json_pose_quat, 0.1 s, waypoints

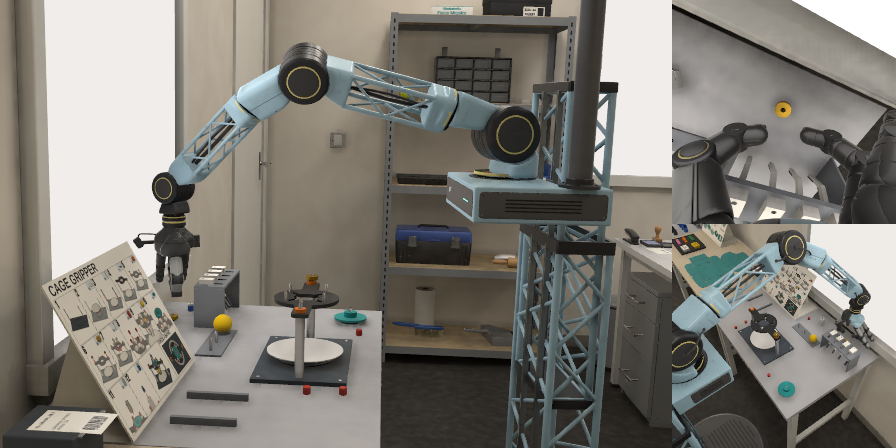R 873 -109 72, -1 0 -100, 26 -97 0, 39, tips 0 -32 158, 30 125 157, 0 30 160, -30 125 157. Base. Camera 515 1873 574, -3 -99 -15, -100 2 3
{"arm": {"position": [0.873, -0.109, 0.072], "rotation": [0.000, -0.992, -0.130, 0.004], "gripper": 0.039, "thumb": [0.000, -0.032, 0.158], "index": [0.030, 0.125, 0.157], "middle": [0.000, 0.030, 0.160], "ring": [-0.030, 0.125, 0.157]}, "base": [0.000, 0.000, 0.000]}

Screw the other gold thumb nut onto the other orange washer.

{"arm": {"position": [0.878, -0.110, 0.052], "rotation": [0.001, -0.993, -0.119, -0.005], "gripper": 0.038, "index": [0.030, 0.126, 0.156], "middle": [0.000, 0.031, 0.159]}}
